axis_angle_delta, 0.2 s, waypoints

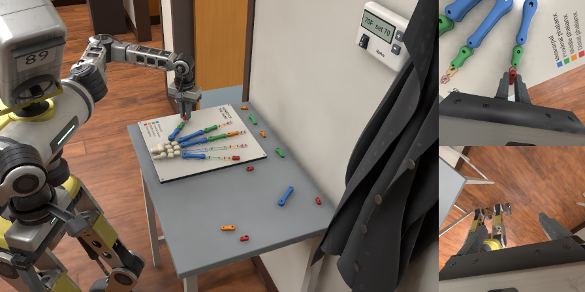R 265 -305 295, 0 0 -100, 0 -100 0, 110. L 232 522 41, 0 0 -100, -99 14 0, 13. Base. Camera 644 -665 910, -18 76 -63, 97 24 1

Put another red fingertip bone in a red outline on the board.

right position: 0.0 0.0 0.0
left position: 0.0 0.0 -0.1; gripper: 0.0
base: 0.0 0.0 0.0
